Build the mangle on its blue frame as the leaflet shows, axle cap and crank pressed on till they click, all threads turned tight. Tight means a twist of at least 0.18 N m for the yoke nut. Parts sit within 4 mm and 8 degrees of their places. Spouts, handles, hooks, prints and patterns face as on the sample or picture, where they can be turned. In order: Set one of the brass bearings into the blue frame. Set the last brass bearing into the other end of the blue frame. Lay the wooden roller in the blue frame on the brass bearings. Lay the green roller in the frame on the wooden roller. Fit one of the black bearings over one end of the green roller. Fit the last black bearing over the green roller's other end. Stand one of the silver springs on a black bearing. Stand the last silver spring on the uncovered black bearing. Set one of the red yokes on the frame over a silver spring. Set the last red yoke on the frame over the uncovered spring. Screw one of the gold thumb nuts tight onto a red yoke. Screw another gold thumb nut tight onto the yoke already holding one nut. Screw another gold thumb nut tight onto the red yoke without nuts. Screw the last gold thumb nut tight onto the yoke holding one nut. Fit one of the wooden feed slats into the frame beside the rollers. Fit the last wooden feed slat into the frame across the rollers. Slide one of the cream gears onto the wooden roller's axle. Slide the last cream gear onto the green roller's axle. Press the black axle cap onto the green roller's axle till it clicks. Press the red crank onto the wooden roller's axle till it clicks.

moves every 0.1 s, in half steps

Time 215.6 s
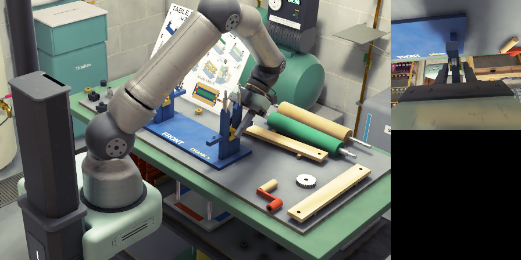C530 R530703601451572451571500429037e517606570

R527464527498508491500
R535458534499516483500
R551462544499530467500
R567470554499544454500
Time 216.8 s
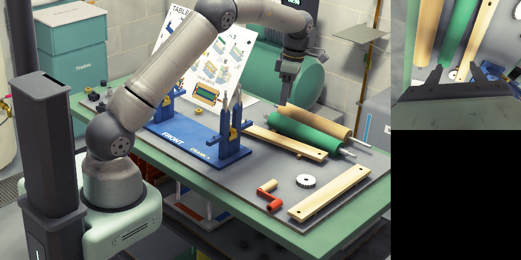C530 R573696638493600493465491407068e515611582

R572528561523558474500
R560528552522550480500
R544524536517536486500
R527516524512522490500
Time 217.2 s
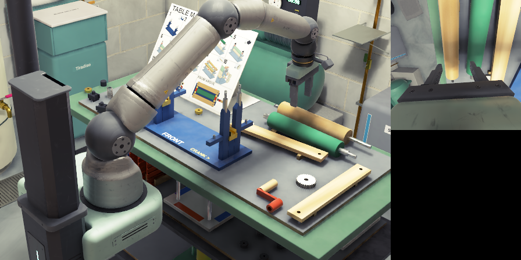C530 R586701649508599508433512426068e517617587

R513510510506510495500
R504504502
hold
hold
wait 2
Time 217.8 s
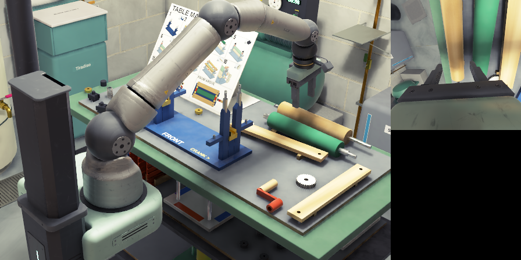C530 R588703651511599511430515430068e517617587

hold
R511512491
R522526482
R531538475500502500500
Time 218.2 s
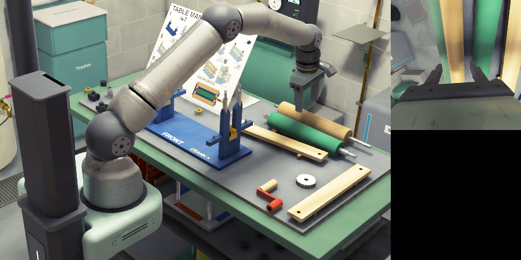C530 R591706648511599511430515430068e519619587

R533546474
R527550483
R518550493
R510540500
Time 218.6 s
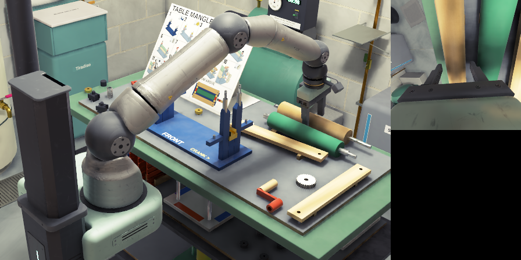C530 R596717645511599511430515430068e523625587

R506528501
R501516502
hold
hold
hold
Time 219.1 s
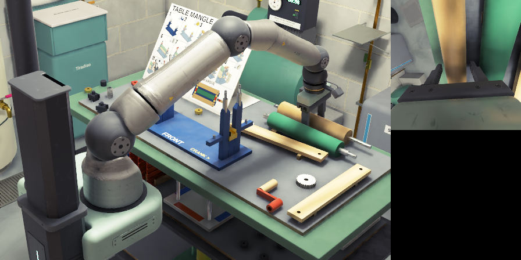C530 R597720645511599511430515430068e524627588

R500500500500500500460
R500500500500500500460
R500500500500500500460
R500500500500500500490
R500500500500500500490
R500500500500500500490
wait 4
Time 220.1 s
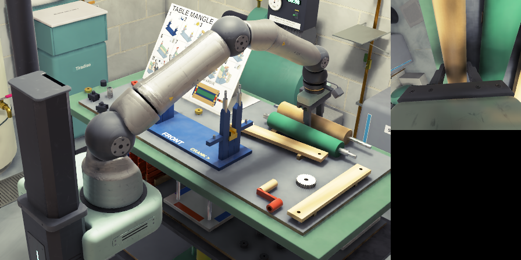C530 R597720645511599511430515430050e524627588

R499476498
R494450499
R479418496500500500500
R460398491498500501500
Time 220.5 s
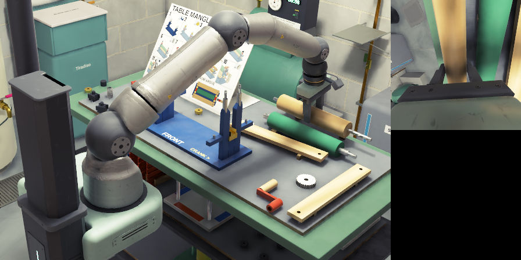C530 R595711645511599510430515430050e521622586

R444388488497500503500
R438390486497500503500e451428470
R432398485497500503500
R428402483498500504500
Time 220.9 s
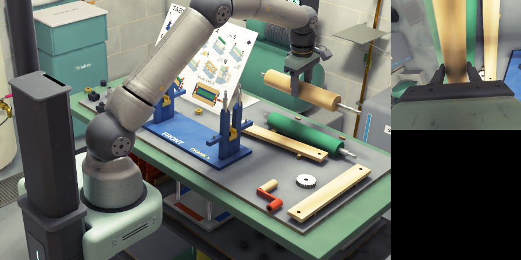C530 R582688642509599508430512430050e510606580

R421406484498500504500
R417410482495500504500
R411416482
R405424481497500503500
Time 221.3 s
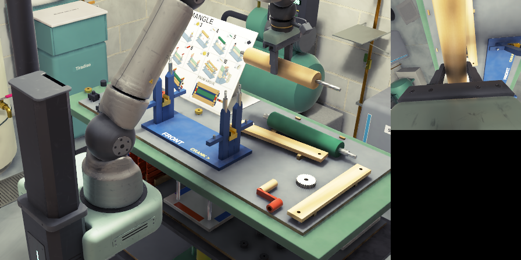C530 R563669638507600506429509430050e495593573

R398432479498500504500
R396438479497500505500
R392448477495500504500
R389460476497500503500
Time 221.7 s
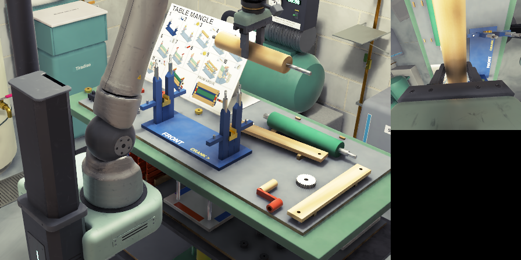C530 R541657633504600504429506430050e479584563

R385474474497500503500
R383488476497500505500
R387512478497500505500
R396534479
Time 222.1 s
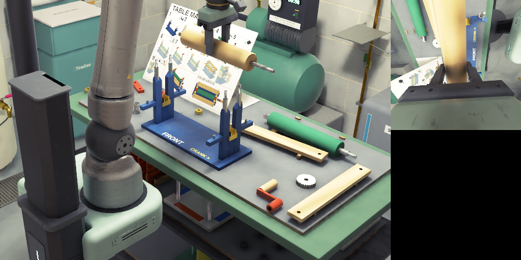C530 R516655628502600502429502430050e465579553

R425556483497498503500
R458570490
R485572497
R494566499498500501500
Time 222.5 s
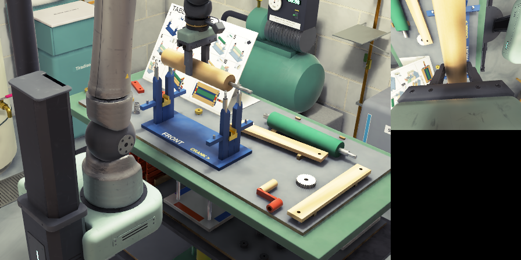C530 R504670625501600500429501429050e463579551

R500564500
R502566499
R500564497
R500560500
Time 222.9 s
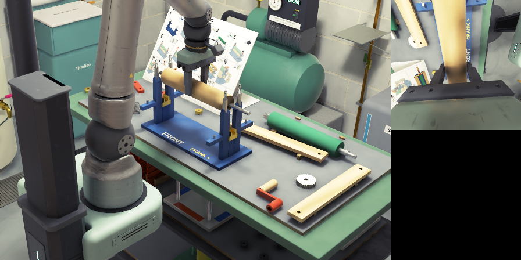C530 R504686625500600500429500429050e468580557

R500548500
R499532498
R500514500
hold
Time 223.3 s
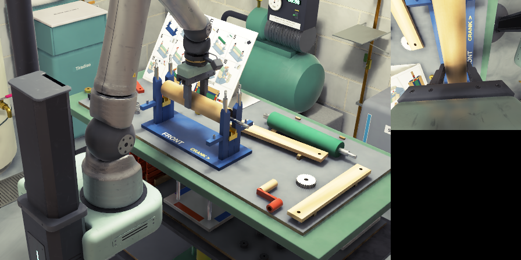C530 R504694625500600500429500429050e471581561

hold
hold
hold
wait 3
R500498500502500499500
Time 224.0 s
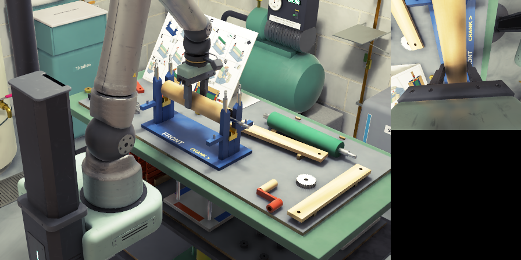C530 R505695625500600500429500429050e471581561

R499502498503500497500
R499506498502500496500
R500506500
R500508500502500499500
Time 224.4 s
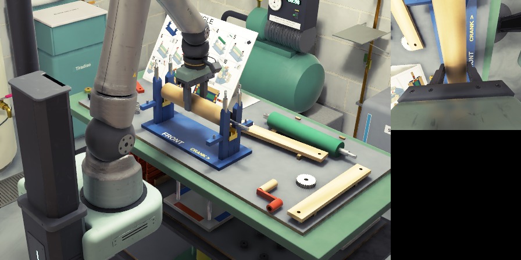C530 R505697625502600501429502429050e471581561

R499506498
R499502498
hold
hold
hold
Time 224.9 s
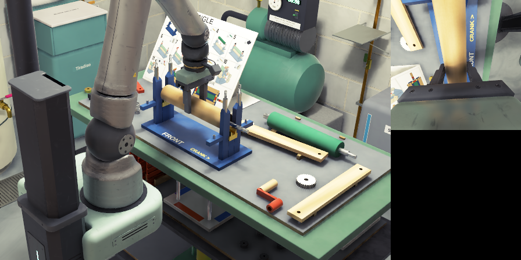C530 R504698625502600502429503429050e471581562

R500506500
R500518500
R500522500
R500518500
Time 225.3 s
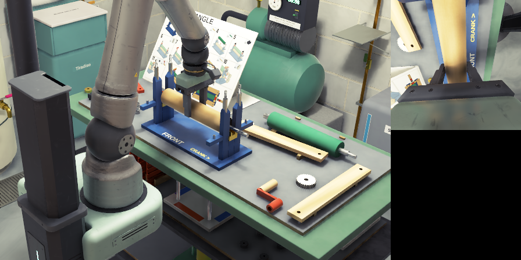C530 R504702625502600502429503429050e473582564

R500514500
R500510500
R499504498
hold
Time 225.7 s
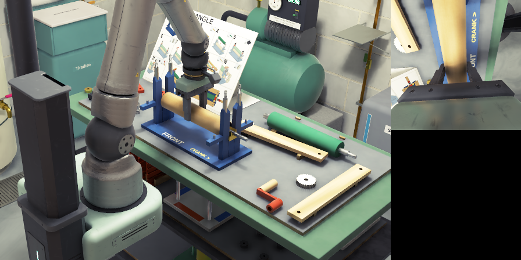C530 R504704625503600502429503429050e474583565

hold
R500496500
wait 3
R500500500500500500512
hold
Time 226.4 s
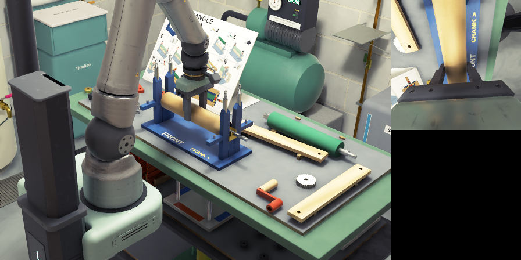C530 R504704625503600502429503429052e474583565

hold
hold
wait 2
R500484500500500500505
R502468499
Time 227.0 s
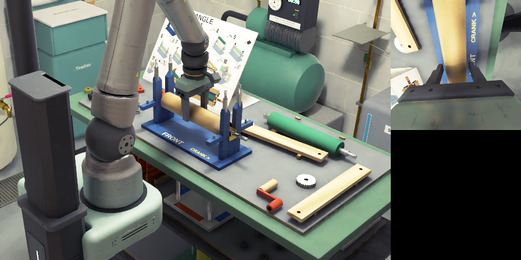C530 R504703625502600502429503429066e473583565

R509454498
R524446501
R556450506502500499500
R589462508505502496500
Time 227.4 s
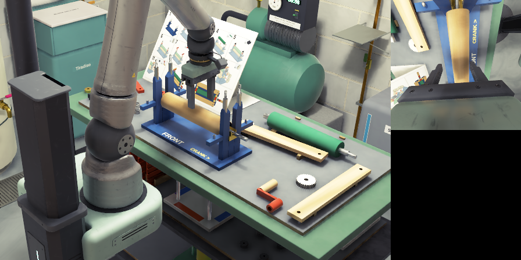C530 R511692625503600503429504429067e471581561

R606480510505500496500
R611492511503500495500
R614504511503500495500
R613510510
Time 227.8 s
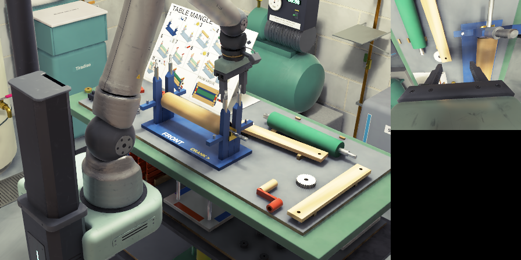C530 R535690628506600506429508430067e481585565

R613516510505500496500
R611522511506500495500
R608530511503500495500
R603534510503500495500
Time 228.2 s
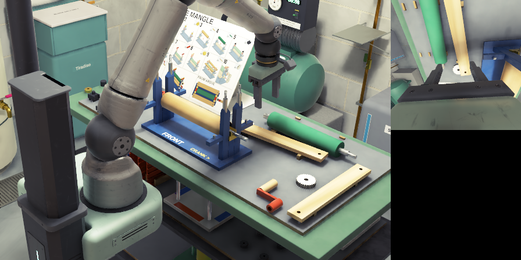C530 R560695630508599508430512430067e496593572

R588536511
R572532507505500496500
R549526507
R531518503
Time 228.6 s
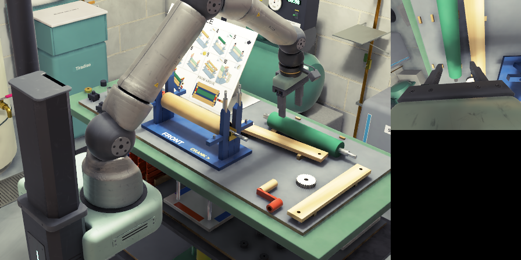C530 R576702632510599511430515430067e507601576

R514510502
hold
hold
hold
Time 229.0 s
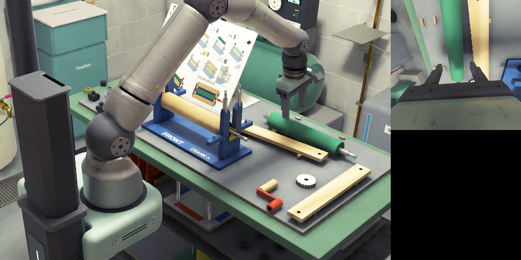C530 R578703632511599511430515430067e509603577

hold
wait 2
R509512492
R522524482e522512492
R532538477e531520491
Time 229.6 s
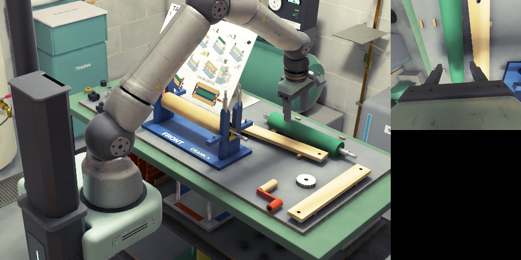C530 R580706631511599511430515430067e511604576

R534546475
R527552483
R518548493
R510538500
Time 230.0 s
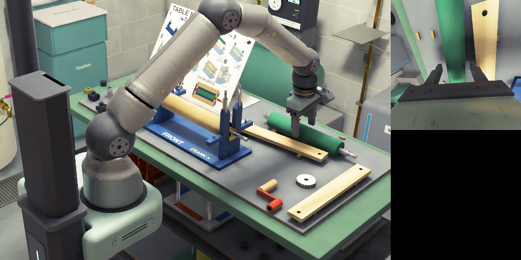C530 R586716627511599511430515430067e517610576

R506528501
R501516502
hold
hold
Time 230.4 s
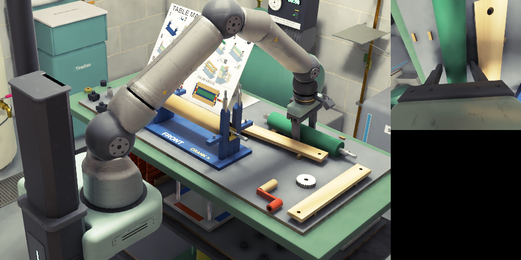C530 R587720627511599511430515430067e519612577

hold
R500498500500500500460
R500498500500500500460
R500500500500500500460
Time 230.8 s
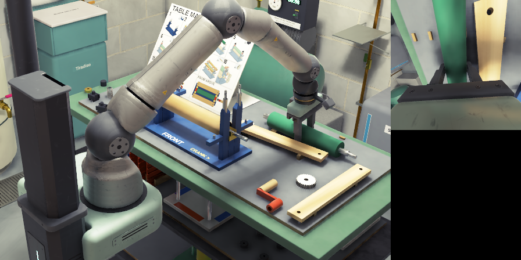C530 R587720627511599511430515430050e519612577

R500500500502500499490
R500500500502500499490
R500500500500500500490
hold
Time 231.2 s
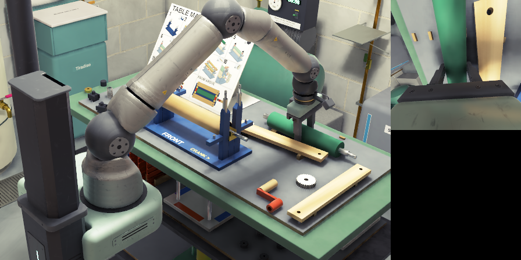C530 R587720627511599511430516430050e519612577

hold
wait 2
R500478500
R497454500
R483420501500500500500
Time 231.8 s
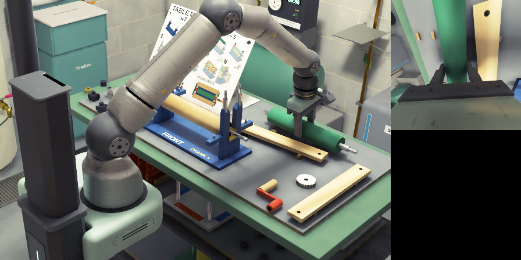C530 R586714627511599511430515430050e517610576

R463396499498500501500
R453388499497500503500
R446392500497500503500
R440398499497500503500
